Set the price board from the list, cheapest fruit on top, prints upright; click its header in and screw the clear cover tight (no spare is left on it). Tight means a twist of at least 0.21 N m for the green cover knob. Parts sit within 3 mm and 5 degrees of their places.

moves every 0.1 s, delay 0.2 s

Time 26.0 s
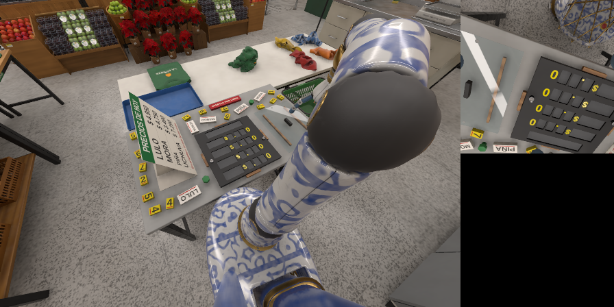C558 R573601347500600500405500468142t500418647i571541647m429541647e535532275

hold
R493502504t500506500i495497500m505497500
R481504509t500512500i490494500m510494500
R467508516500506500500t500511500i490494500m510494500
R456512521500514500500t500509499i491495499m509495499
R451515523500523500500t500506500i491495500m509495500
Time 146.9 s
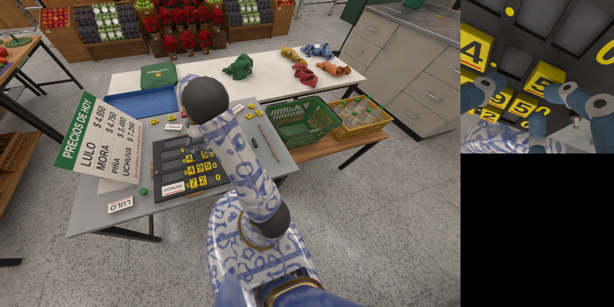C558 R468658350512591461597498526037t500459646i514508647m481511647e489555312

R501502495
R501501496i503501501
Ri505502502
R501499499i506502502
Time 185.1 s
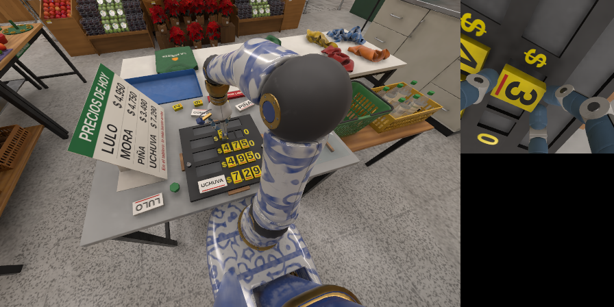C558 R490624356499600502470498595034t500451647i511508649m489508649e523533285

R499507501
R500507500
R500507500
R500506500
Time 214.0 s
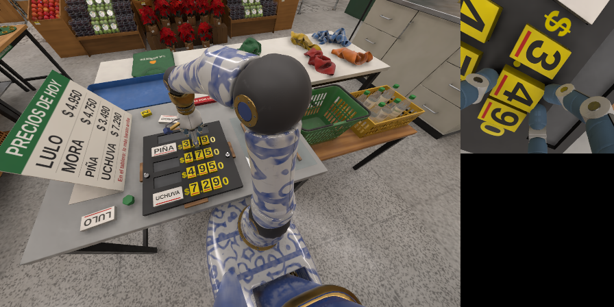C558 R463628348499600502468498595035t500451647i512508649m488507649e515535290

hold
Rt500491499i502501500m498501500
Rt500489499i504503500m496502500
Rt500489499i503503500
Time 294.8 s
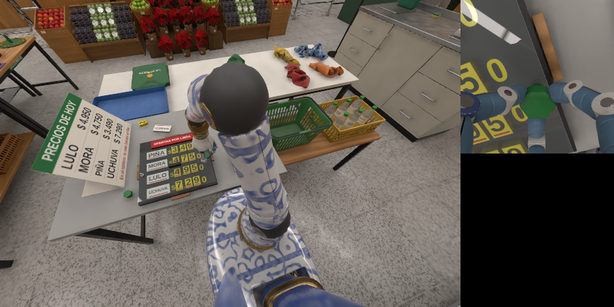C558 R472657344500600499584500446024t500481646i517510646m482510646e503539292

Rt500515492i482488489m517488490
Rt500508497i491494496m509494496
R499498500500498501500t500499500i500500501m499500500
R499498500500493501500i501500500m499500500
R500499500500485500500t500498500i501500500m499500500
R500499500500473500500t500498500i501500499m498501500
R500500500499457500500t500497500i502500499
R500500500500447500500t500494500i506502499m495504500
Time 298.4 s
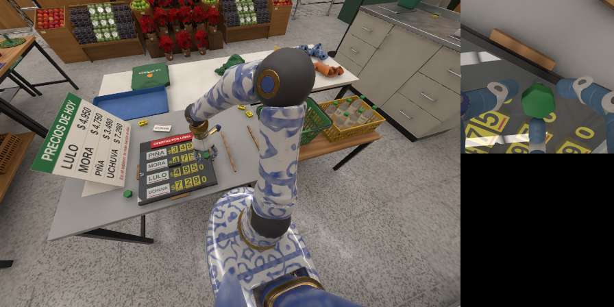C558 R472656344500600500530500404042t500471646i525515646m474515646e524541308

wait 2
R501501500
hold
R500501500
hold
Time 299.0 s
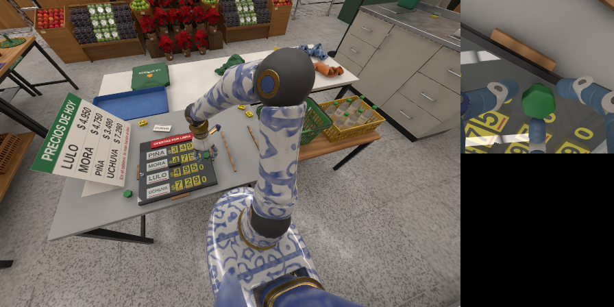C558 R472656344500600500530500405042t500471646i525515646m474515646e524541309

hold
R500500500500501500500t500502500i498498500m502499500
R500500500500503500500t500507500i493496500m507496500
R500499500500508501500t500504500i498498500m503498500
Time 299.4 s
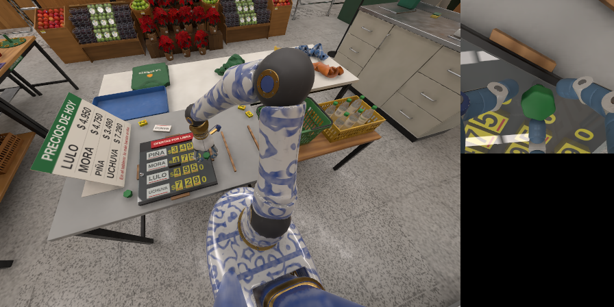C558 R472656344500600500530500404042t500471646i525515646m475515646e524541309

R500499500500515501500t500505499i493496498m507496498
R500500500500530500500t500511496i486492494m514492494
R500500500500544500500t500516493i479488489m521488489
R500499500501551500500i480490489
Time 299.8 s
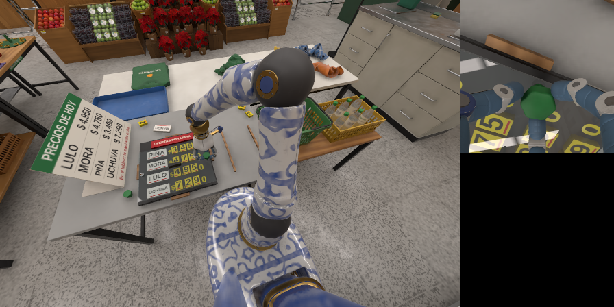C558 R472656344499600499513500401028t500478646i519511646m481511646e524541308

R500499500501553500500m517488490
R499499500500553500500
R500499500500553501500
R500499500501553501500i479492489
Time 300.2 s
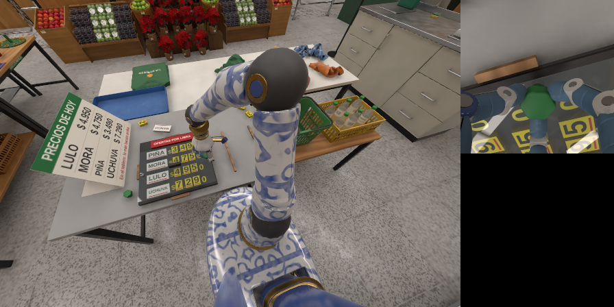C558 R472657344500600500442500419024t500481645i519509645m483511645e520540305

R499499501501553500500
R499499501500553500500
R499499501500553501500
R500499501500553501500
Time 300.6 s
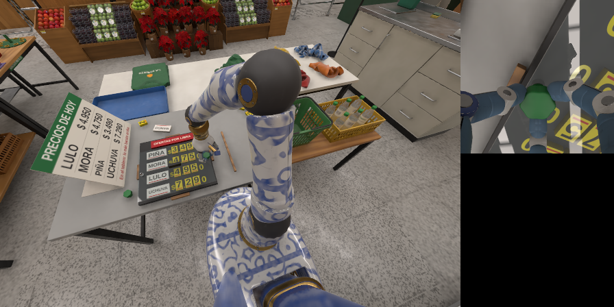C558 R472657344500600500402500483024t500480645i519508645m483511645e516539302

R500499501500553500500
R499499501500553500500t500513494i479494489m516488490
R499499501501553500500
R500499501501553500500
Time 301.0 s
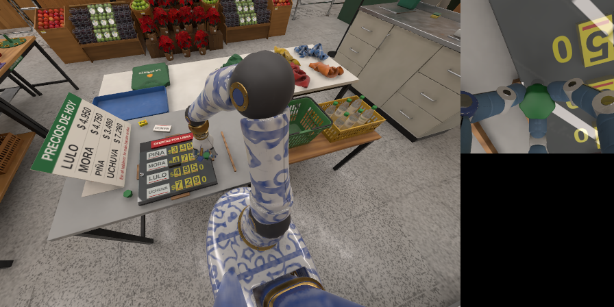C558 R472657344500600500418501557024t500480645i518508645m483510645e514539300

R500499501500553501500
R500499501500553501500
R500499501501553500500
R500499500501553500500
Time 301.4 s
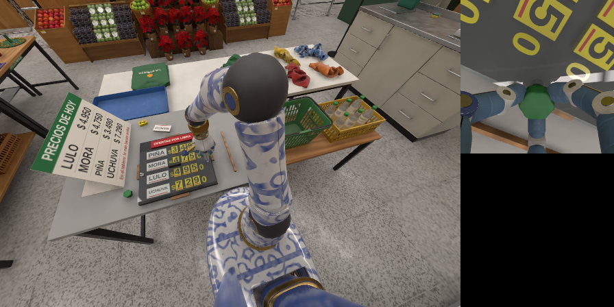C558 R472657344500600499481501598024t500480645i518509645m482510645e511539298

R500499500500553500500
R500499500500553500500
R500499500500553500500
R500499500501553500500
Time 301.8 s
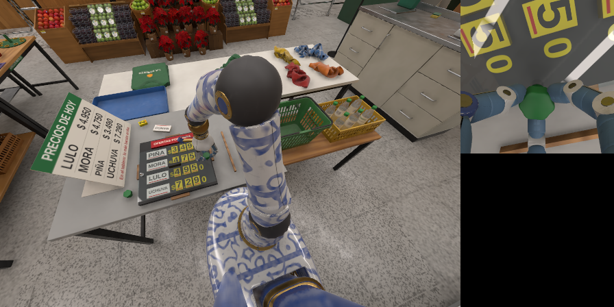C558 R472657344500600499556501583024t500480645i517509645m482510645e508539296

R500499500500553500500
R500499500500553500500i481492490m519489489
R500499500500552500500
R500499499501552500500
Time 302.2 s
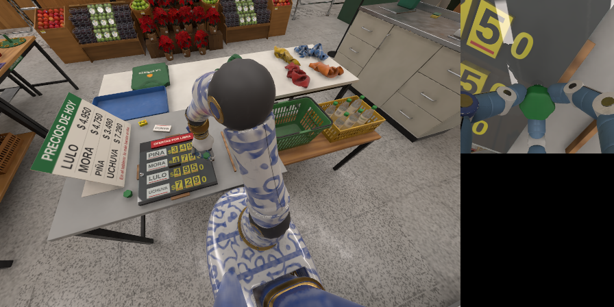C558 R472657344500600499598500520024t500480645i517510645m482510645e506539295

R500499499501549500500
R500499500500532500500
hold
hold
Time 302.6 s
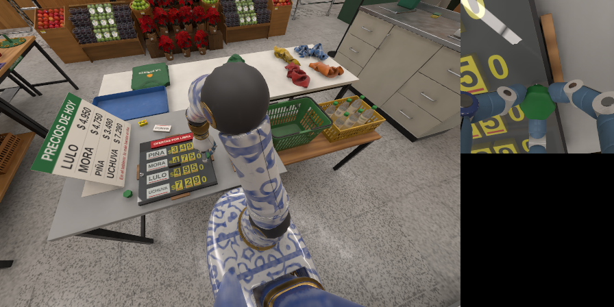C558 R472657344499600500587500450024t500481645i518510645m482510645e504539292

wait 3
R499498499
hold
hold
R499498500500499500500t500506497i490496495m510494495
R499498500500496500500t500501500i499500500m501500500
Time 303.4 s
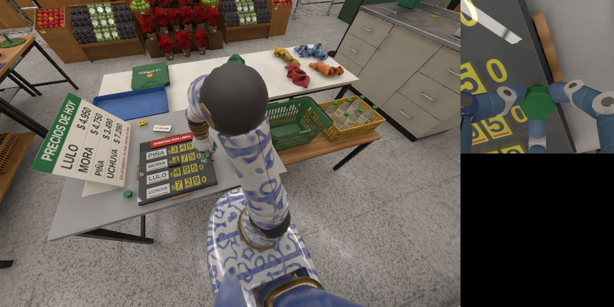C558 R472657344500600499585500447024t500481645i518510645m482510645e503539292

R499498500500489500500t500499500i501500500m499500500
R500499499500480500500t500498500i501500500m499500500
R500499500500465500500t500498499i501500499m499501499
R500499500500452500500t500497500i501500500m498501500
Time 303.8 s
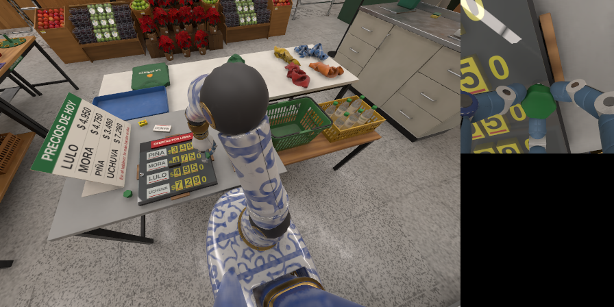C558 R472657344500600499590500457028t500479645i520512646m481511646e503539292

R500500500500445500500t500496500i503500499m497502500
R501500500500444500500t500497500
R501500500500444501500t500499500m499502499
R501500500500443501500t500499501i501501501m499501500
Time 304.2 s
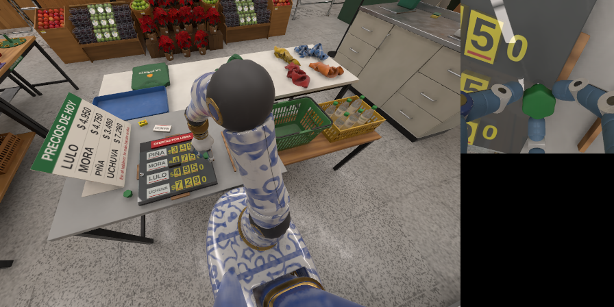C558 R472657344500600499597500525034t500475645i522512646m478513646e505539294

R500500500500443500500t500498501i502502501m498501501
R500500500500443500500t500497501
R500500500500444500500
R500500500500444500500
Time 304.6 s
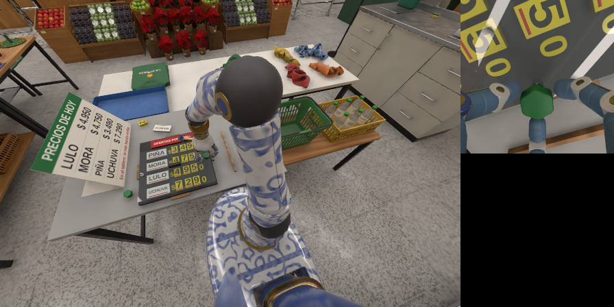C558 R472657344499600499547501589039t500473646i524513646m476514646e508538296

R500500501500444500500
R500500501500444500500
R501499500500443500500
R500499499500443500500
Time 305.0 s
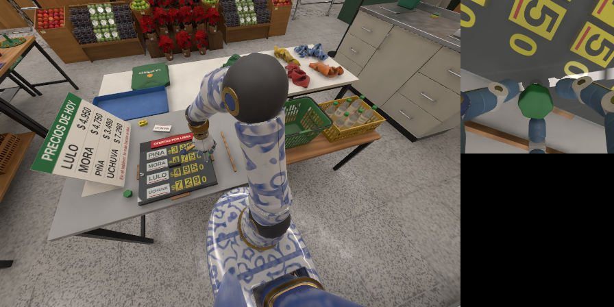C558 R472657344499600499467500594041t500472646i525514646m475514646e511538298

R500500500500444500500
R500500500500444500500
R500500500500443499500
R500500500500443499500
